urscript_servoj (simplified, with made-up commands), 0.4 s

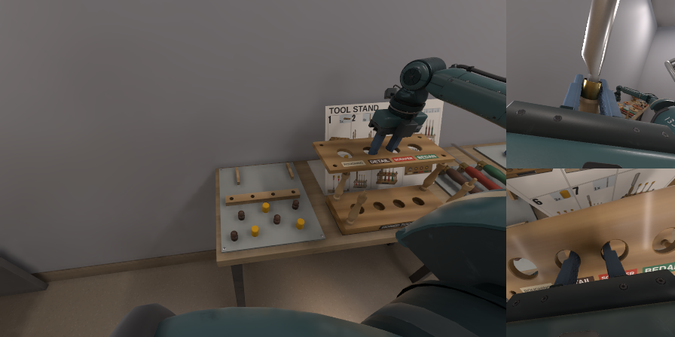R joints 60 88 -58 89 90 -92 17, 381 -557 165, 2 1 -100, -29 -96 -1, 37. L joints 25 39 46 118 125 -76 -18, 336 342 506, 46 -83 32, -87 -48 1, 26. Torso joints 389. Base. Head -25 42. Camera 106 -35 524, 67 -31 -67, -42 -91 0
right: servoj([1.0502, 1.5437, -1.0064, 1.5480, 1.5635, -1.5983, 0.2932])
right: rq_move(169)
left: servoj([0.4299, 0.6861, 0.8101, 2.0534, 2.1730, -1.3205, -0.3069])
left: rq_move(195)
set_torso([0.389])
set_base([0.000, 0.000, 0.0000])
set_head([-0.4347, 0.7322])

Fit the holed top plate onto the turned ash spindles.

right: servoj([1.0278, 1.5603, -1.0014, 1.3560, 1.5659, -1.5797, 0.0897])
right: rq_move(255)
left: servoj([0.4304, 0.6862, 0.8104, 2.0538, 2.1738, -1.3185, -0.3065])
left: rq_move(255)
set_base([0.000, 0.000, -0.0002])
